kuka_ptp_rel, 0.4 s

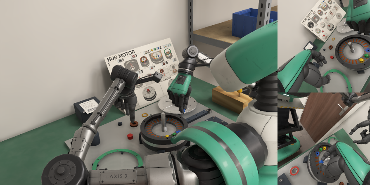R joints 68 31 -41 97 98 -102 -52, 445 -75 159, 0 -1 -100, -39 92 -1, 1, tips 16 36 123, 16 59 124, 7 45 62, -10 42 56, -22 42 51. L joints 92 61 -64 123 77 -80 37, 469 147 215, -1 1 -100, -91 41 2, 36, tips 15 -21 124, 24 -73 125, 6 -72 125, -10 -40 66, -21 -39 60. Torso joints 237. Base. Camera -269 554 742, 76 -46 -46, -56 -83 -9

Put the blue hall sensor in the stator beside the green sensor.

R: PTP_REL {A1 -2.52, A2 -3.70, A3 -3.42, A4 2.83, A5 -2.78, A6 2.99, A7 1.44}
R: GRIP(0.0)
L: PTP_REL {A1 0.02, A2 -0.06, A3 -0.01, A4 -0.02, A5 -0.03, A6 -0.03, A7 0.03}
